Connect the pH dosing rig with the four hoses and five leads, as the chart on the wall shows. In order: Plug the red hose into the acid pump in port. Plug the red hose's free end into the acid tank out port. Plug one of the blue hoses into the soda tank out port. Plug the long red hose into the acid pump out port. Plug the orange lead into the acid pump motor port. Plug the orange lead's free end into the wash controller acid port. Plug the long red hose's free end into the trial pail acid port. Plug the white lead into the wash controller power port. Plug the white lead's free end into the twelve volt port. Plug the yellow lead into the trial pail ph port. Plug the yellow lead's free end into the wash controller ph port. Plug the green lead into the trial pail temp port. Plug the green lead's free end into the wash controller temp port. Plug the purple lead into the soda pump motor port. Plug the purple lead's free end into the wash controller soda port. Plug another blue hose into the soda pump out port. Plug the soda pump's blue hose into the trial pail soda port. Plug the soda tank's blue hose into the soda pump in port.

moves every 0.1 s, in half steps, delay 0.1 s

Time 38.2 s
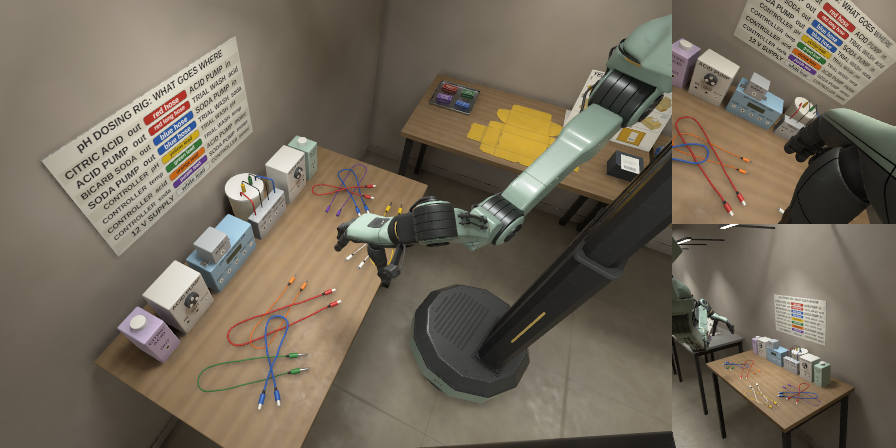C551 R523681366500600500426500567115t519487648i527625649m505626650r484626645e607671390

hold
Rm500498500
Ri497500500m500477498r500488501
Ri495500500m501448482r500451492
Ri493500499m502436455r502430465
Rm502454450r503441438
Rm502481465r503473445
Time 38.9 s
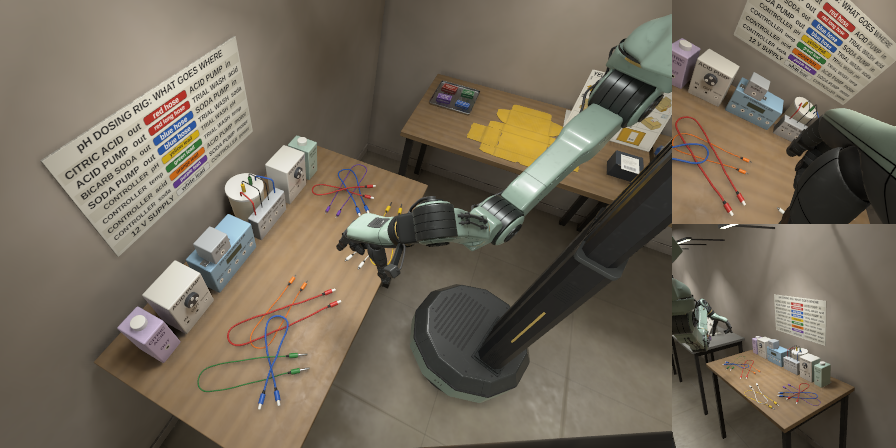C551 R523681366500600500426500567086t519487647i521622649m506562618r484562623e607671390

Rr501495471
Rm500499493r500500491
Ri500501500m500500494
R500502506500496500500t500503501i500497500m500500496r500500499
R500508517500492500500t500507501i500493500
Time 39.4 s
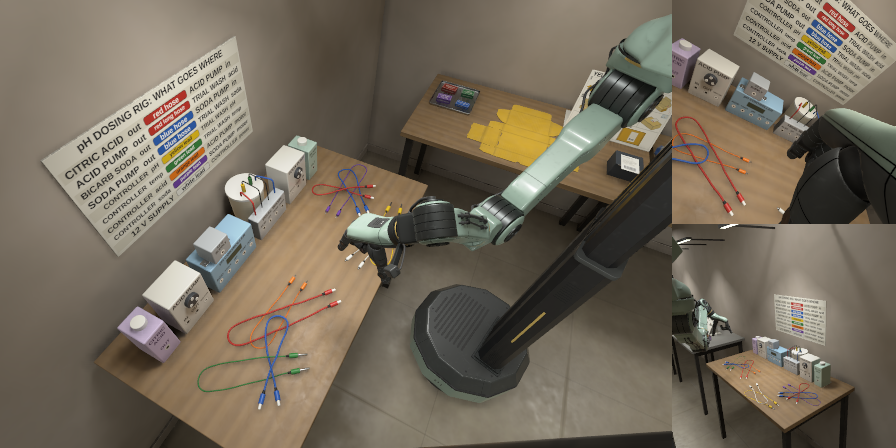C551 R523681366500600500426500567081t520487648i520621650m508553590r487548580e607671390

R503522537499482502500t500510501i500491500
R504538559497472501500t500511500i500491500
R502552580497462503500t500510500i500490500
R501562594497454503500t500510500i500490498
R505568602496452500500t500510500i500489492
